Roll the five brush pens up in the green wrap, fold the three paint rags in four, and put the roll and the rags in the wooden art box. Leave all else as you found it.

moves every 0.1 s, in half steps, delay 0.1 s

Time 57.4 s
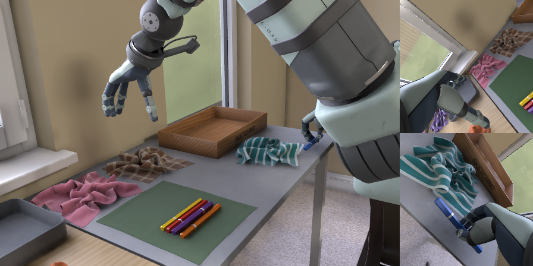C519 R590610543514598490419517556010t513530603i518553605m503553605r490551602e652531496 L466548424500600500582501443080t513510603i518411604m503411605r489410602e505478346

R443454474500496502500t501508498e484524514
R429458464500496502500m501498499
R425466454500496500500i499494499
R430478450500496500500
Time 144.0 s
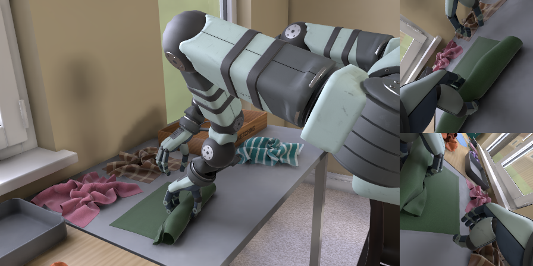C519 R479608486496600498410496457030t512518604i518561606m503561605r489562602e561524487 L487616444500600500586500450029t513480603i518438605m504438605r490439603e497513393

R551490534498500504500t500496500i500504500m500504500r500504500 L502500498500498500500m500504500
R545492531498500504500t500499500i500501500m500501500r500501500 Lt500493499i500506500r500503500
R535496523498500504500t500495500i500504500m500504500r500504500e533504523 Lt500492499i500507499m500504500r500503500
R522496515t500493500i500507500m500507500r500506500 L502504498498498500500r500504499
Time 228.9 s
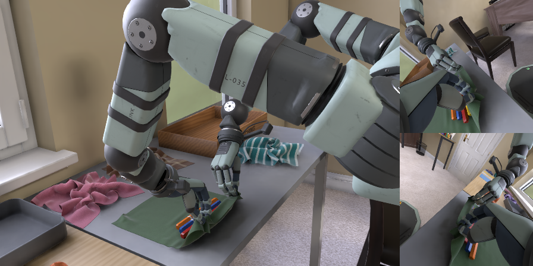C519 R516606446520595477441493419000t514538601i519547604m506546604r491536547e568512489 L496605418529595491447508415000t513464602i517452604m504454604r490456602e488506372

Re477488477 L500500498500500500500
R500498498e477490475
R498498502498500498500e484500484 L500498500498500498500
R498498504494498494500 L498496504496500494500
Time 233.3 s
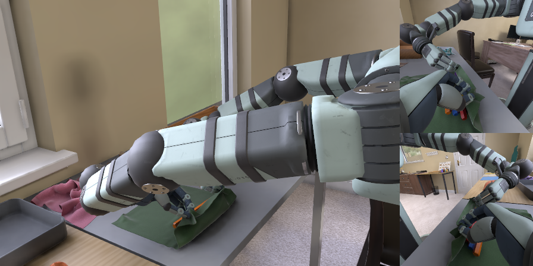C519 R507605452564558450441496419000t513538601i519547604m506546604r491536547e556550482 L488606424570558459447504415000t513464602i517452604m504454604r490456602e483553372

R502500500 L500498500498500500500e508520510
R498500502498498500500 L498500504e514528514
R494502504498498498500 L494502504500500498500e517528517
R496502504 L494500504500500498500e517524517
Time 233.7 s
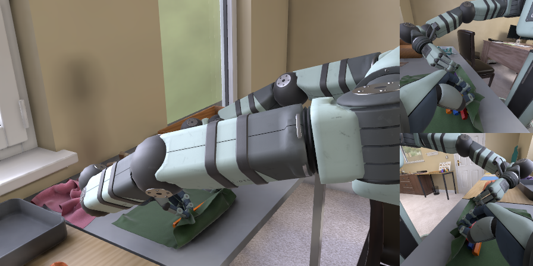C519 R506606453565557450442496419000t513538601i519547604m506546604r491536547e555556478 L487606425570558458447504415000t513464602i517452604m504454604r490456602e485557374

hold
R504498498
hold
hold
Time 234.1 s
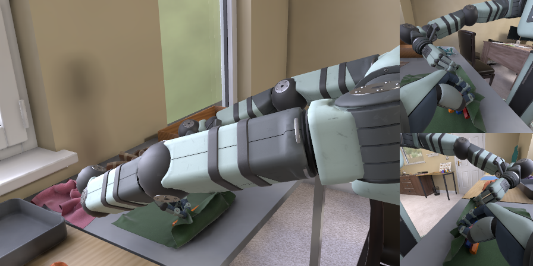C519 R505606453565557450442496419000t513538601i519547604m506546604r491536547e554557476 L486606425571557458447504415000t513464602i517452604m504454604r490456602e486558375

L502498498
hold
R506496498
hold
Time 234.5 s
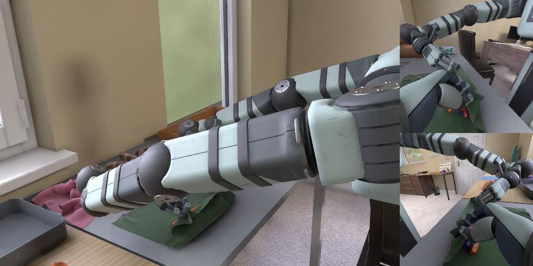C519 R505606453565557450442496419000t513538601i519547604m506546604r491536547e554557476 L486606425571557458447504415000t513464602i517452604m504454604r490456602e486558375

hold
hold
hold
hold
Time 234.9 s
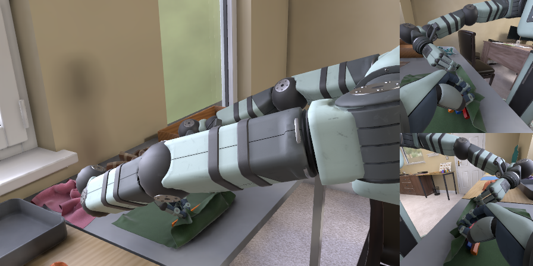C519 R505606453565557450442496419000t513538601i519547604m506546604r491536547e554557477 L486606425571557458447504415000t513464602i517452604m504454604r490456602e486558375

hold
hold
R502498498502502502500 L502498500502500502500
R500500500504502506500 L500498500504500506500
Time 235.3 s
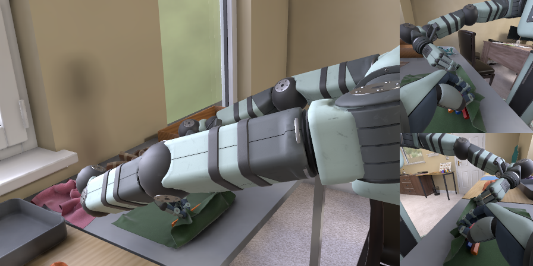C519 R505606453565557450441496419000t513538601i519547604m506546604r491536547e555557477 L486606426571558459447504415000t513464602i517452604m504454604r490456602e486558376

R498500504506500508500 L498500502504500508500
R498500504506500510500 L496500502506500510500
R496500504506500510500 L496500504506498510500
R496500504508500510500 L496498504506498510500
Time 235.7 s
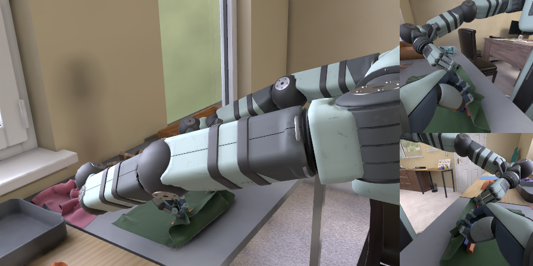C519 R504607454561563452441496419000t513538601i519547604m506546604r491536547e555555478 L484607426567563461447504415000t513464602i517452604m504454604r490456602e486558376

R498500502506500508500 L498500502506500510500
R500500502504502506500e498510494 L500498500504500506500
hold
hold
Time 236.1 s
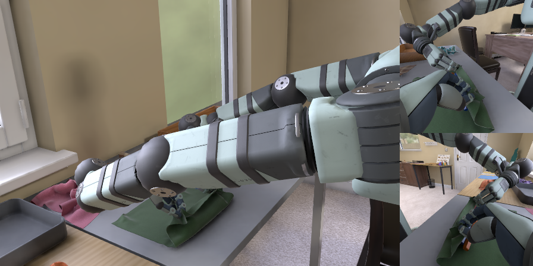C519 R502607455557568454441496419000t513538601i519547604m506546604r491536547e554555478 L483607427564568464447504415000t513464602i517452604m504454604r490456602e486556376

hold
hold
L504498498500500502500
L506500498
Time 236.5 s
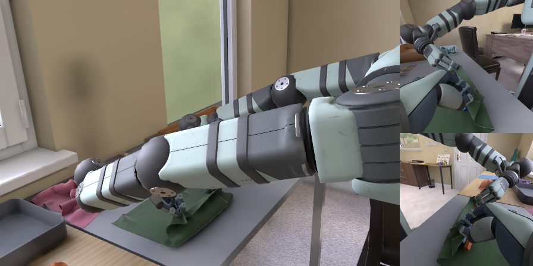C519 R502607455557568454441496419000t513538601i519547604m506546604r491536547e554555478 L483607427564568464447504415000t513464602i517452604m504454604r490456602e485556376

L506498496
hold
hold
hold
R504496498502500502500t501510496i499494498m499495497 Lt502489496i500509497m500502500
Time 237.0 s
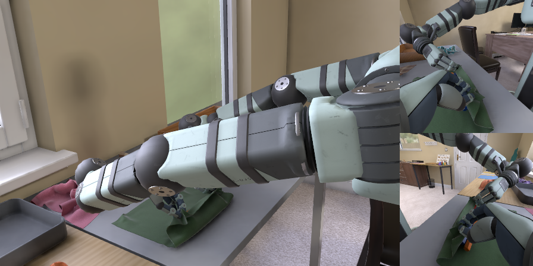C519 R502607455557568454441496419000t513538601i519547604m506546604r491536547e554555478 L483607427563568464447504415000t513464602i517452604m504454604r490456602e485556375

R504496500t501508497m499496498 L502496498502500502500t502491497i500508498m500501500
R504496502502500504500t500504499i500497499m499498499r500500502 L500494498502500504500t501495498i500505498m499500500r500498500
R504494502504500506500t500496501i501500500m500502500r500498505 L500494496504500506500t500502501i500501500m499498501r500495500
R504492502504500506500t499488502i501506501m500507501r500499506 L500494496504500506500t500510502i500495500m500493501r500494499
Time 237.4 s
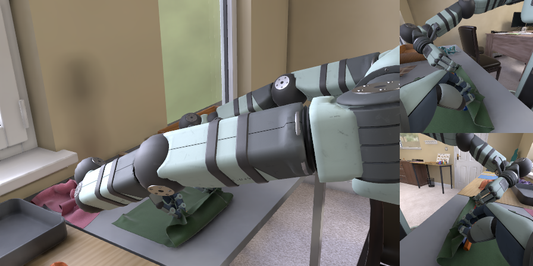C519 R502607456556569455441496419000t513538602i519548604m505546604r491536547e555554478 L483607427563569464447504415000t513464603i518452605m504454604r490456602e485555375

R504492502504500506500t499490503i500503501m501504502 L500492496504500506500t500508502i500497501m500496501r500495500
R504494502504500506500t499489502i500506501m500506501r500499504 L500494498504500506500t500510501i500494500m500494500r500493500
R504494504504500506500t500495501i500502500m500502500r500499503 L500494498502500506500t500503500i500499500m500499500r500497500
R504496502t500494500i500505500m500505500 L500494498502500504500t500504500i500496500m500496500r500495500
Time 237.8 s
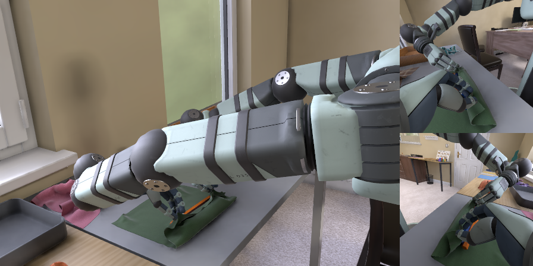C519 R502606457553573457441496419012t512527604i520552605m505552605r492534554e555551480 L482606427559573467447504415012t512473604i518448605m503448605r490449602e484553374

R504496500502500502500t500494500i500506500m500506500 L502496498502500504500t500506500i500494500m500494500r500493500
Rm500506500 Li500493500m500493500
Lt500505500i500496500
Lm500498500
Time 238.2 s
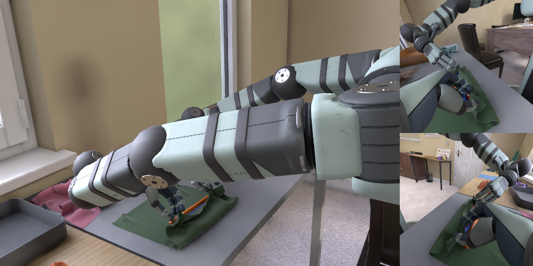C519 R502606457552575459441496419025t512520605i520558605m505558605r492534556e555550481 L481606427557575468447504415024t512479604i518442605m503442605r490442602e484552374

hold
hold
hold
hold
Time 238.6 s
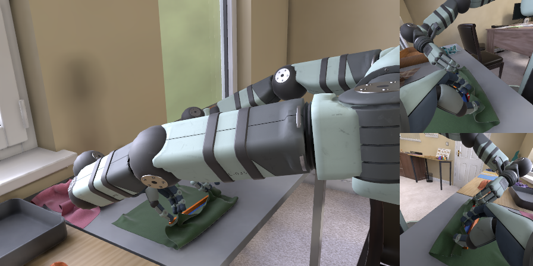C519 R502606457552575459441496419028t512519605i520559605m505560605r492534556e555550481 L481606427557575468447504415028t512481604i518441605m503440605r490440602e484552374

hold
hold
hold
R502494498504500506500 L502496498502498506500i500499500r500499500
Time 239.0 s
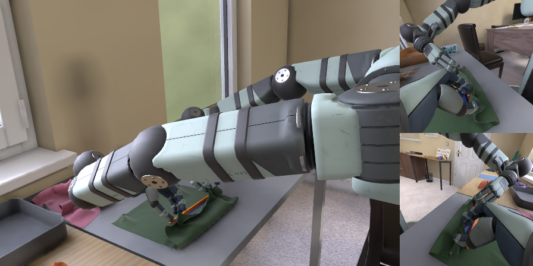C519 R502606457552575459441496419028t512519605i520559605m505560605r492534556e555550481 L481606427557575468447504415028t512481604i518441605m503440605r490440602e484552374

R502492500508500510500t501499500i500501500m500501500 L500492498506498510500t500501500m500499500
R502488502510500514500 L500486500510500516500r500499500
R502484502513502518500 L500486500513500520500t500502500i500499500m500498500r500499500e496458512
R500482502513502520500t500498500i500501500m500501500 L500486500513500520500i500499500m500499500r500499500e498442516
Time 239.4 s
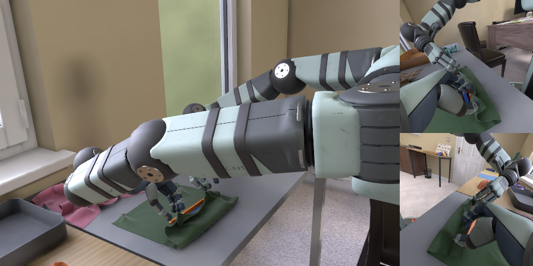C519 R502605458547580463441496419029t513519605i520560605m505561605r492534556e555544481 L481605427552580471447504415029t512481604i518440605m503440605r489439602e483549375

R500482502515500520500t500499500 L500484498513498520500i500499500m500499500r500499500e507436528
R502484502515500520500t500498500i500502500m500501500 L500484498513498520500i500499500r500499500
R502484502513500520500t500499500i500501500 L500484498513498520500t500501500i500499500m500499500r500499500e519424533
R502488502510500514500t500498500i500501500m500501500 L500490496510498516500i500499500r500499500e515438518
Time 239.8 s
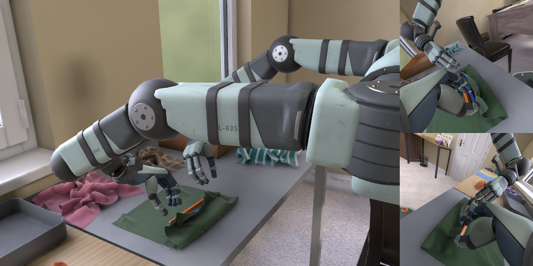C519 R500602459533590471441496419031t513518605i520561605m505561605r492534556e552529479 L479602428539590480447504415031t512483604i518439605m503438605r489438602e485534381

R502490502508500510500 L500492496508500512500i500499500r500499500
R502494500504500506500t500499500 L500496498
R502498500 L500498498500500502500
hold
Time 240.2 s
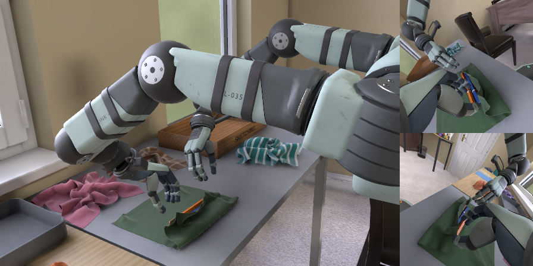C519 R500600460526594477441496419034t513516605i520562605m505562605r492534556e551522475 L478600428531594485447504415033t512483604i518438605m503438605r489437602e488523384

hold
hold
hold
hold
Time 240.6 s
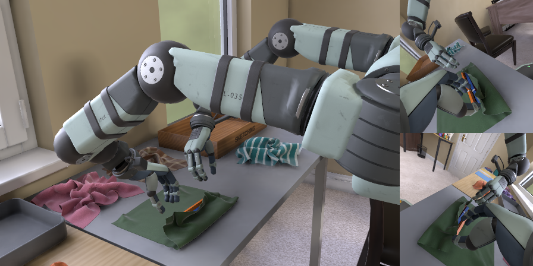C519 R500600460526594476441496419034t513516605i520562605m505562605r492534556e551522475 L478600428531594485447504415033t512483604i518438605m503438605r489437602e488523384

hold
hold
hold
hold
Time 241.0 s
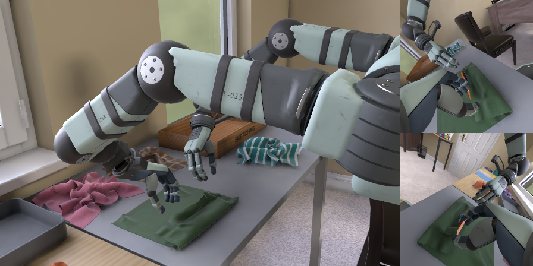C519 R500600460526594476441496419034t513516605i520562605m505562605r492534556e551522475 L478600428531594485447504415033t512483604i518438605m503438605r489437602e488523384

hold
R494500504504500504500 L494500504502500504500
R484500510506500508500 L484500508506500508500
R476502515508500512500 L476502513508500512500e492504486
R471504519510500514500 L469504517508500516500e490504484
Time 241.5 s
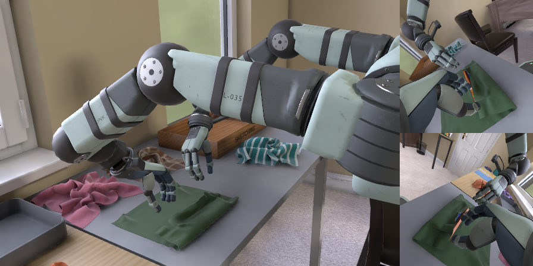C519 R497601462522595479442496419034t513516605i520562605m505562605r492534556e551522475 L475601429527595488447504415033t512483604i518438605m503438605r489437602e488524384

R467504521510498516500 L465504517510500516500e492516488
R465504521510498516500 L463506519510500516500e494524492
R467508523510500516500 L463510519508500516500
R467508523510500514500i500501500m500501500 L465510519508500514500t501501500i500499500m500499500r500499500
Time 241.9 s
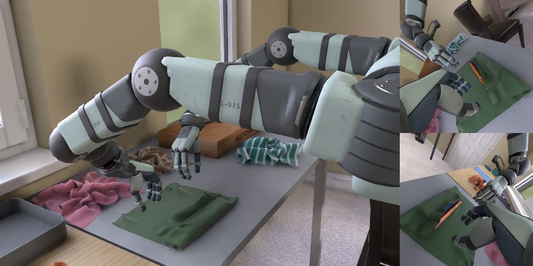C519 R489602467511598487443496418034t513516605i520562605m505562605r492534556e551526475 L466602434516599494447504415033t512483604i518438605m503438605r489437602e486525382

R469512521508500512500 L471512517508500512500
R471514519506500510500t500499500i500501500m500501500 L473512517506500510500t500502500m500499500r500499500
R471518519506500508500i500501500 L473516519506500508500t500501500
R471520519506500508500t500498500i500501500m500501500 L471522519506500508500t500502500i500499500m500499500r500499500
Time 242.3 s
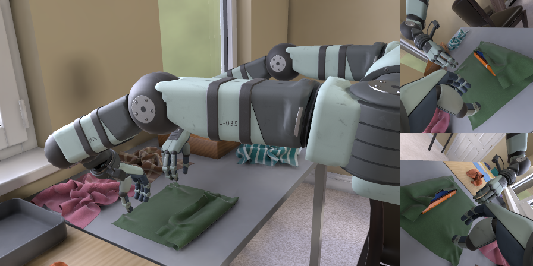C519 R480606473503600493443496418035t513516604i520563605m505563605r492534556e551540477 L457606439507600500446504416035t513485604i518437605m503437605r489436602e484537379

R473522519506502508500i500501500 L472524515504498508500t500501500
R477520517506502506500i500501500m500501500 L476520513504498508500t500501500i500498500m500498500r500498500
R484516512504500506500t500499500i500501500m500501500 L484514510t500501500i500499500m500499500r500499500
R492510506 L492510504
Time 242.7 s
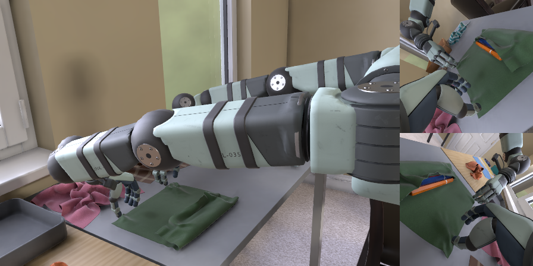C519 R474610477499600496443496418037t512514604i520564605m505564605r492534556e551550475 L451611442503600503447504416037t513486604i518435605m503435605r489435602e485547378

R498504502 L500504502
L504500500
hold
hold
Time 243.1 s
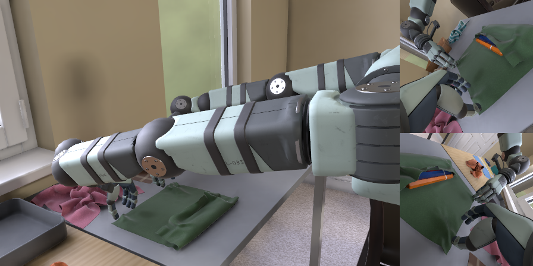C519 R472612478498600496443496418038t512514604i520565605m505565605r492534556e550553472 L450612443503600503447504415038t512486604i518435605m503435605r489435602e485550379

hold
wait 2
R508496494 L506496498
hold
hold
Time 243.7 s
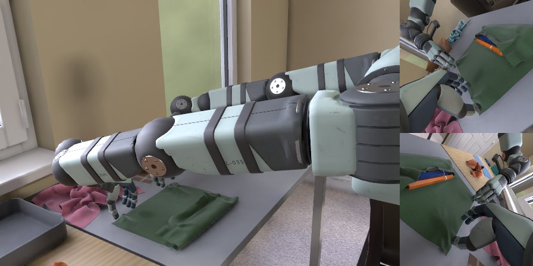C519 R473612477498600496443496418038t512514604i520565605m505565605r492534556e550552473 L450612443503600503447504416038t512486604i518435605m503435605r489435602e485550379

hold
R506502498 L506500500
R506506500 L506504502
R506508500 L506508502500502502500
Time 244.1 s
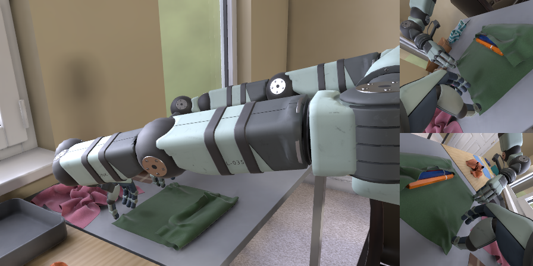C519 R473612477498600496443496418038t512514604i520565605m505565605r492534556e550553473 L450612443503600503447504416038t512486604i518435605m503435605r489435602e486550379

R506510500 L504510504
R508512502 L504510504500502500500
R508510502 L506510504
R506506500 L506508502
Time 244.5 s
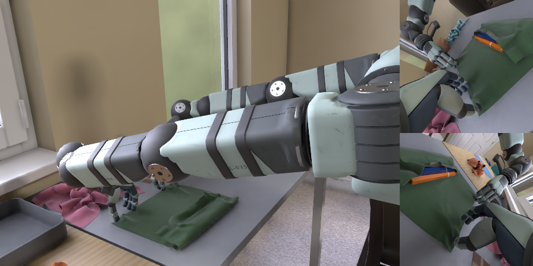C519 R473615478498600496443495418038t512514604i520565605m505565605r492534556e550554471 L450615445503600503445504416038t512486604i518435605m503435605r489435602e487553381

R506504498 L506504500
hold
L506498498
hold
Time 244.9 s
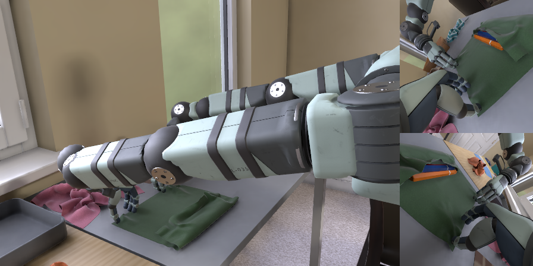C519 R473616479498600496443495418038t512514604i520565605m505565605r492534556e550555470 L450616445503600503445504416038t512486604i518435605m503435605r489435602e488555381

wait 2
R508500496 L506500496
R508504496 L506502496
R506508496 L506504498
R506508496 L506506498500502500500
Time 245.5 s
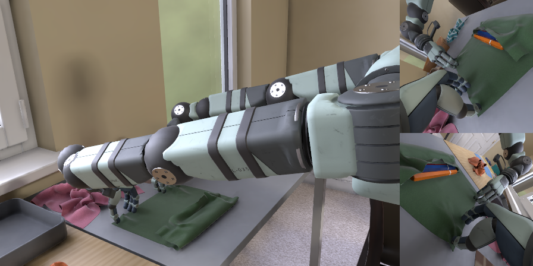C519 R473617479498600496443495418038t512514604i520565605m505565605r492534556e550556470 L450616445502600503445504416038t513486604i518435605m503435605r489435602e488555382

R506510496
L506508498t500500501
hold
hold
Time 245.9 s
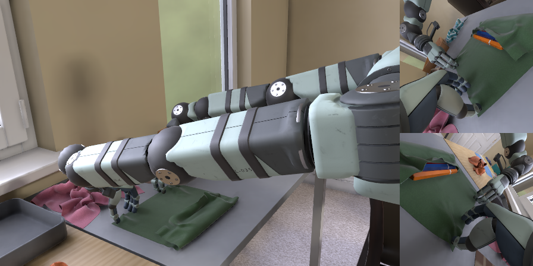C519 R473617478497600497443496418039t513513604i520565605m505565605r492534556e549555469 L450616445502600503445503417039t513487604i518435605m503435605r489435602e489555383

R506508498
hold
hold
Rt500501500i500499500m500499500 Lt499498500i500501500m500502500r500501500
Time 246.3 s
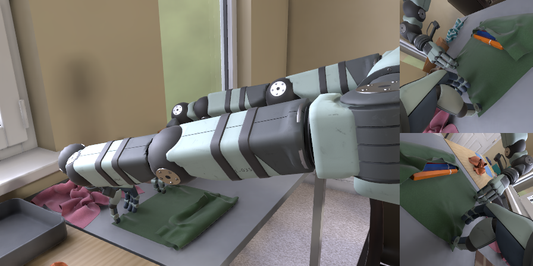C519 R473617479497600497443496418039t513514604i520565605m505565605r492534556e549555468 L450616445501600503445503417039t513487605i518435605m503435605r489435602e489555383

R506508496t500504500i500498500m500498500 Lt499495499i500502500m500501500r500505500
Rt500509499i499495499m500496499r500500498 L508508498t499498500i500501500m500501500r500501500
R504508494t501516497i499492498m500493498 L508508500502500498500t500497500i500501500m500501500r500503500
R504508492498500500500t502521495i499490498m500490497r500500497 Lt500491499i500505500m500503500r500504500
Rt502517496i499491499m500491498 L508508500t501482497i500509499m500505499
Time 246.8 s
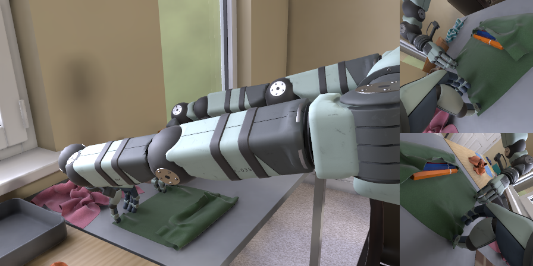C519 R472617478498600497443496418027t513520603i519560605m505561604r492534554e549555468 L450616446502600503445503417036t513486605i518436605m503436605r489437602e489555383

R504504494t501510498r500500498 L510508500t501481496i500510498m500506499r500504500
R506504494t500502500i500496500m500497500r500500498 L512506500502500498500t502480494i499511497m500508498r500504500
R506506494498500500500t499498502m500499501r500500498 Lt501489496m500507499r500505500
Rt499495503i501500501r500500498 L506504498t500496499r500505500
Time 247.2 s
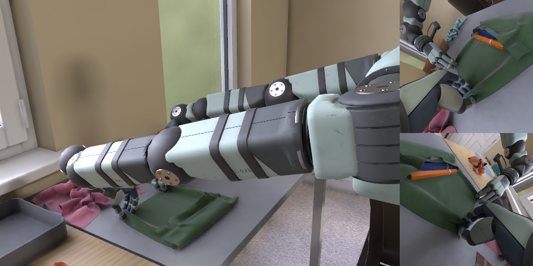C519 R472618477497600496443495418003t514536600i519551603m505552603r492534551e548555468 L450617446502600504445505417005t514464600i517449603m503444604r489443602e489556383

Rt499494502m500501501r500500498 L506504498t499503502i500501501r500505500
Rt499494502m500500501r500501498 Lt499506503i501499501m500501501
Rt499494502r500501499 Lt499506503r500503500
Rt499494502i500502501m500501501r500501501 Lt499506502i500497501r500502500
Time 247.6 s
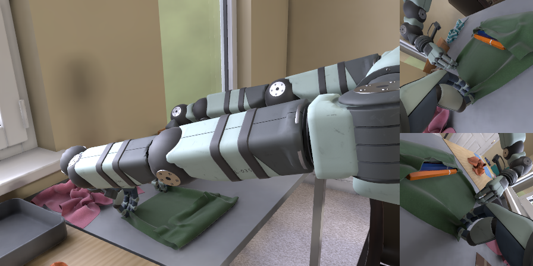C519 R472618477497600496443494418006t513533602i519550604m505552604r492534549e548555468 L451617447502600504445505417004t514466601i517450603m503447604r489449602e489556383

Rr500500502 Lt499506502m500500501r500502500
Rr500500503e502510492 Li500498501
Rt500494502r500499503 Lt500506502
Lt500506502i500498501
Rr500500502 Lt500505502i500499501
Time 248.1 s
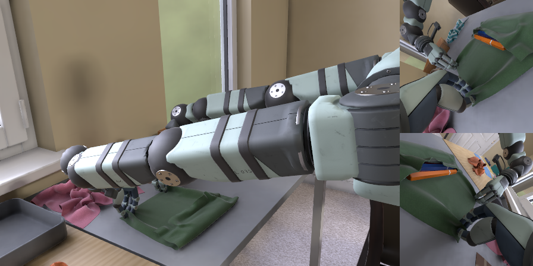C519 R472618477497600496443495418008t513532602i519551604m505553604r492534552e548556467 L451617447502600504445505417007t513468602i517448604m503447604r489451602e489556383

R508508496t500499501i500499500m500498500r500500501 Lt500501500i500502500m500501500
Rt501504499i500497499m500496499r500501498 L506508496t500495499i500504499m500503500r500501500
R510506496t501510497i499494499m500493498 Lt501489496i500508498m500505499
Rt502514495i499492498m499492497 L508506494t501487495i500508497
R508506496t501512495i499492498m499493497r500500498 Lt502488495i500508498m500505499r500502500
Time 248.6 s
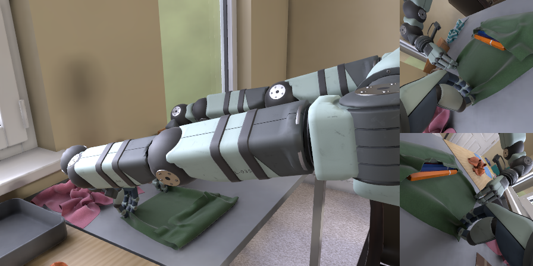C519 R472618477497600495443495418002t513535602i519549604m505549604r492535552e548558465 L451617447502600504445505417001t513465602i517452604m503449604r489452602e489556383

R508508496t501511495i499492497m499494497r500500498 L506506492t502488495i500508497m501505499
R510508498i499492497
Rt501512495m500494498r500501498 L508508494t502487495i499510497m500505499r500502500
R510508496i499491497r500501498
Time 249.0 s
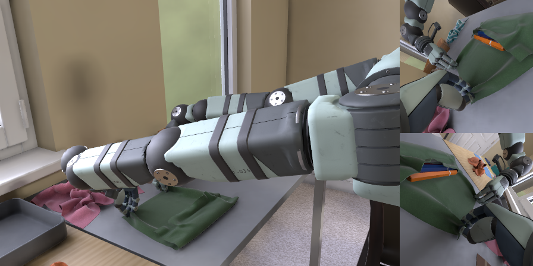C519 R472618477497600495443494418000t513538601i519548604m504547603r492535549e547560463 L451617447502600505445505417000t513463601i518452604m504452604r489453602e488555382

L506508494t502487494
Rm500493497r500501499 Lt502486494i499511496m501506498r500502500
Rt502513494i499491497 Lm501506498
R508506500 L504508494
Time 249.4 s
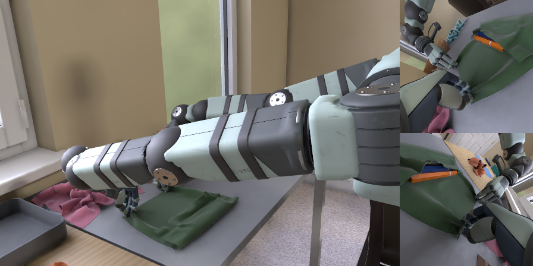C519 R472618476497600495443494418000t513538601i519547604m505546604r492536547e547561462 L451617446502600505445505417000t513463602i517452605m503452604r489455602e488555382

Lt502485493i500512495
Ri499490497m500493497
hold
hold
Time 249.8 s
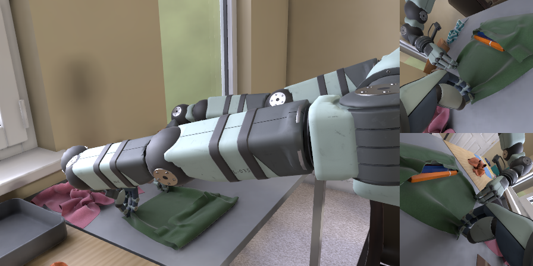C519 R472618477497600495443494418000t514537602i520547605m505546604r492537547e547561462 L451617446502600505445505417000t513463602i518452605m504452605r489456602e488555382

R508508498t501514493i498490496m499492496
hold
Re494484498
Le498498498
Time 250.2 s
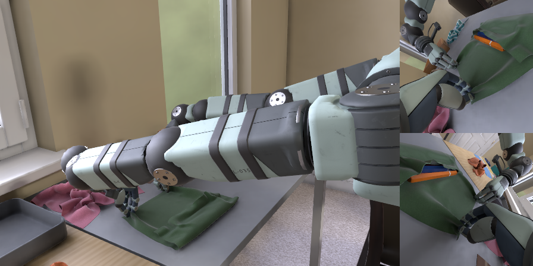C519 R472618476497600495443494418000t514537602i520546605m505546604r492537547e547561462 L451617446502600505445505417000t513463602i518452605m504452605r489456602e488555382

Le494488498
Le494484496
Re502494506
Re503484518
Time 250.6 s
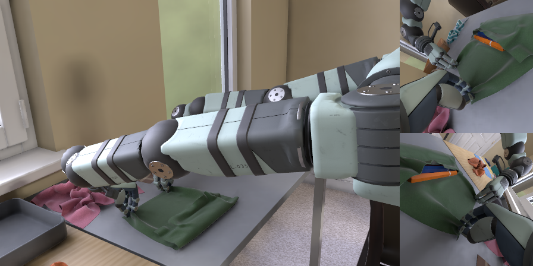C519 R472617476497600495443494418000t514537602i520546605m505546604r492537547e546558462 L451617446502600505445505417000t513463602i518452605m504452605r489456602e487552381

R508508502e507474530
Re511472538
Re513478536
Re513488528
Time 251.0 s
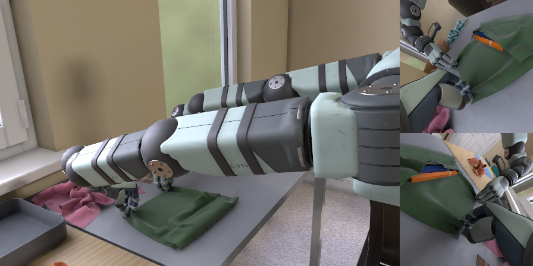C519 R472617476497600495443494418000t514537602i520546605m505546604r492537547e547553467 L451617446502600505445505417000t513463602i518452605m504452605r489456602e487552381

Re513494522
hold
R508508500
R508504500502502500500 L506502494500500500500
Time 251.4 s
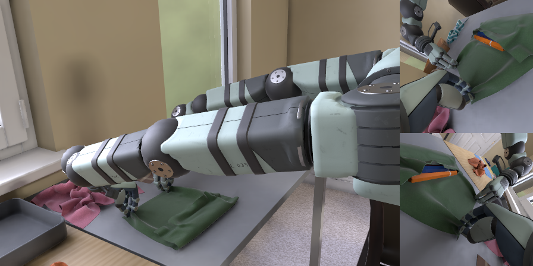C519 R472617476497600495443494418000t514537602i520546605m505546604r492537547e549549472 L451617446502600505445505417000t513463602i518452605m504452605r489456602e487552381

R510496498504504502500 L508494492500498502500e488468490
R514484498504504504500 L510484492502498504500r500501500e484442484
R516470496506502508500 L512472488504498508500m500506497e486432490
R516462494508502510500e521438529 L516466488504498510500e494430494
